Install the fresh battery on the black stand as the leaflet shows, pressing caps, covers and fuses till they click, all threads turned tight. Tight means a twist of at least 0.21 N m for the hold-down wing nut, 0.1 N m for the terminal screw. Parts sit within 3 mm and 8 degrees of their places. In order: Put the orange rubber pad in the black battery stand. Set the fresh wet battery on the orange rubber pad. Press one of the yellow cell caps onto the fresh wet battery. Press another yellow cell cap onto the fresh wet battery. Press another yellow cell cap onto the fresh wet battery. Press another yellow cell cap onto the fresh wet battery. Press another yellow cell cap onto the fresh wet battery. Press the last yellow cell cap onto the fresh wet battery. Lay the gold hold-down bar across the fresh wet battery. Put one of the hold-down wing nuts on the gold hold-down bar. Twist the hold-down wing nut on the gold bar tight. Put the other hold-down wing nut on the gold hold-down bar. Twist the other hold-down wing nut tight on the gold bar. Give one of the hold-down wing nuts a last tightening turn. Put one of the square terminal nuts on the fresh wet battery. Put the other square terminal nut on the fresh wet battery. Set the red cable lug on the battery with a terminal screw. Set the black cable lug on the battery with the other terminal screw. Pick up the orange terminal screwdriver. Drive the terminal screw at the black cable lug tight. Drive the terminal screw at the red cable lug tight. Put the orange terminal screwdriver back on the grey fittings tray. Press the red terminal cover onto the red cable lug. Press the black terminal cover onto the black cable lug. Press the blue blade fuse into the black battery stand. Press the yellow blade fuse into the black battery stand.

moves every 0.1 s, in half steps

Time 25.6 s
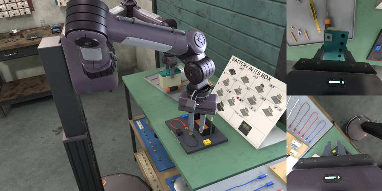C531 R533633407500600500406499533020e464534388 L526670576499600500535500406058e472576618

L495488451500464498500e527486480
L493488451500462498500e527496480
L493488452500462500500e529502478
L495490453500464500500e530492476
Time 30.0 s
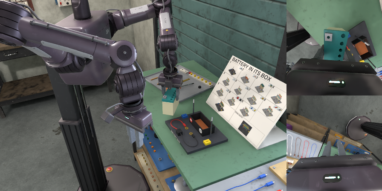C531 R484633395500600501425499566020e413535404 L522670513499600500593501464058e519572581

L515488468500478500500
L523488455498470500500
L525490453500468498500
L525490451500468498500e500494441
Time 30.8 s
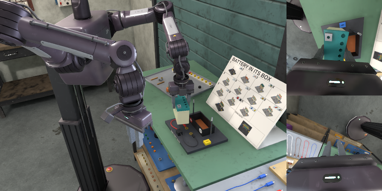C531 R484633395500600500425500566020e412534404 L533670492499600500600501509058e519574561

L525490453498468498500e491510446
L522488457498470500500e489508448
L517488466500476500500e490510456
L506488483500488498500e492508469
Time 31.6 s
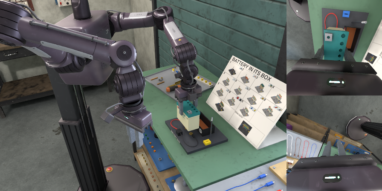C531 R484633396500600501425500566020e412534404 L538670482500600499595500532058e517577550

hold
hold
hold
hold
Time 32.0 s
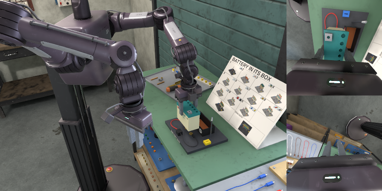C531 R484633395500600501425499566020e413534404 L538670482500600500595500532058e517577550

L497488506
hold
hold
hold
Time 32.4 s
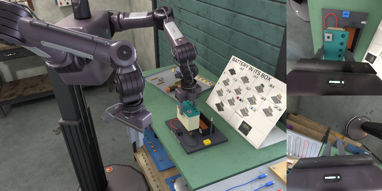C531 R484633395500600501425499566020e412534404 L538670482500600499595500532058e518577550

L517490510
L538490518
L559492527
L566492530e496498487
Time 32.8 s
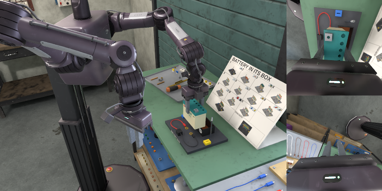C531 R484633395500600501425499566020e413534404 L546670485499600499595501532058e518577550

L559494529500498498500e494500483
L542498520e493502479
L519506511
L503514505
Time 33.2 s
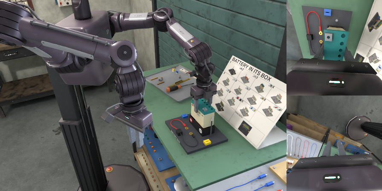C531 R484633395500600501425499566020e412535404 L557673489500600500594500533058e517578548

L495520503
L495524503
L497526504
L495526503
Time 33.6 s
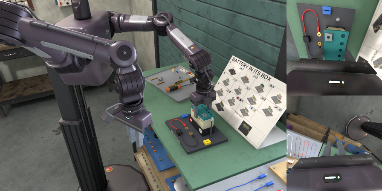C531 R484633395500600501425499566020e412535404 L557682489500600500594500533058e517583547

L495510503
L495494503
hold
hold
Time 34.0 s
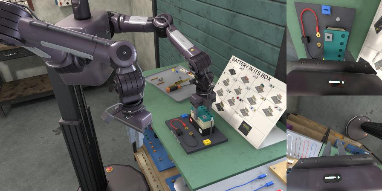C531 R484633395500600501425499566020e412535404 L557683489500600500594500533058e517585546

L495500503500500500517
hold
hold
hold
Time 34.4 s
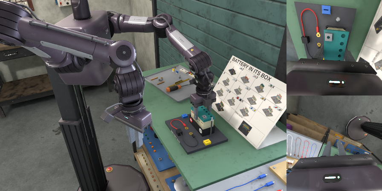C531 R483633395500600501425500566020e413535404 L556683489500600500594500533065e516585546

hold
hold
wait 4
L497498506
hold
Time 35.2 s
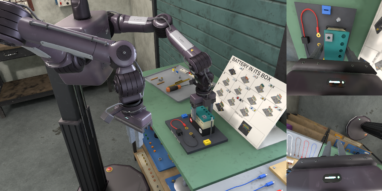C531 R483633395500600501425499566020e413535404 L556683489500600500594500533075e517585546

hold
hold
L497476504
L499450508500500500460
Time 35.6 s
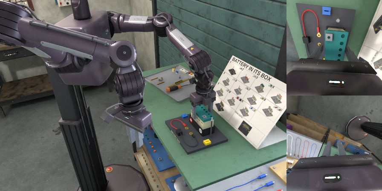C531 R483633395500600501425499566020e413535404 L556680489500600500594500533075e517584547

L501426524500494500460
L502420545498488500460
L508438574496482499500
L512466599494476499500e511476596
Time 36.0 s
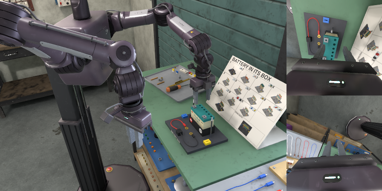C531 R483633395500600501425499566020e413535404 L558666501501600498590500543052e519575560

L515486609494472499468
L515498609494472499500
L513510605494474499500
L516518603494472499500
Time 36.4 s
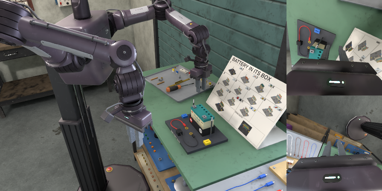C531 R484633396500600501425499566020e413534403 L561666521503600494581501559030e519574584

L518524604496472497500e481510578
L520528604497472495500
L522528604499472494500
L524530604499472494500
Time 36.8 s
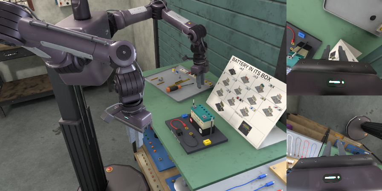C531 R483633395500600501425500566020e413535404 L567673547508599493565500576028e514577601

L526530603497472495500
L532530602497472495500e478514541
L541530597499472494500e486514526
L547530594499472494500e492520513
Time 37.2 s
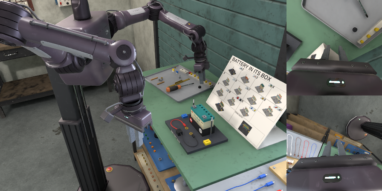C531 R483633396500600500425500566020e413535404 L575680568513599493547500588028e508581611

L552530590499472494500e500518502
L554530588499472494500
L557528585497474493500
L555526581499476496500
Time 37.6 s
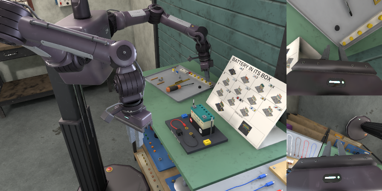C531 R484633396500600501425500566020e413534403 L587687588518598495528500596028e508586611

L542522562499480496500
L527518540501486496500
L511508520
L501500504500498498500
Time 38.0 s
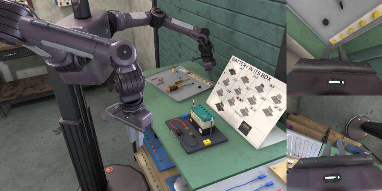C531 R484633396500600500425500566020e413534403 L593690595520598496519500598028e511590607

hold
hold
hold
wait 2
L498498498
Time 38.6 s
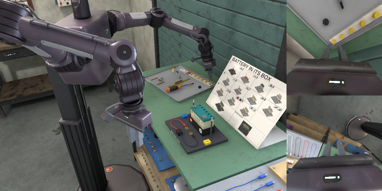C531 R484633396500600500425500566020e413534403 L593690595521598496519500598028e510590607

hold
hold
hold
L492516501
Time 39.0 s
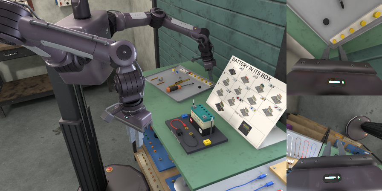C531 R483633396500600500425500566020e413534403 L593690595521598496519500598028e511590607

L490534501
L494540501
L496534499
L496518499
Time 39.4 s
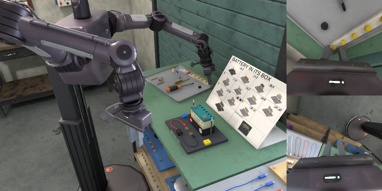C531 R484633396500600500425500566020e413534403 L592699595520598496519500598028e511595605

L498504500
hold
L496498499500500500473
hold
hold
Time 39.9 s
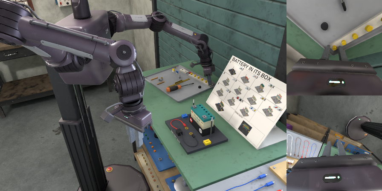C531 R483633396500600500425500566020e413534403 L592699595520598496519500598028e511596604

hold
hold
hold
hold
hold
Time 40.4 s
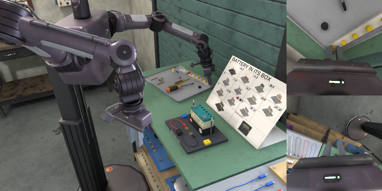C531 R483633396500600500425500566020e413534403 L592699595520598496519500598012e511595604

L496476501
L494452497e500468512
L485434478500506500500
L472428454500514500500
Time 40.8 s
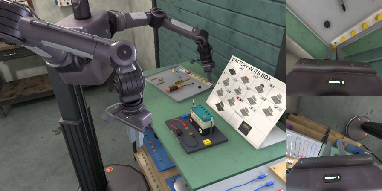C531 R484633396500600500425500566020e413535403 L591690593521598496521500598012e510589608

L459442430500520500500
L452462414498524500500
L448472408498526500500
L451472406500526500500e503482494
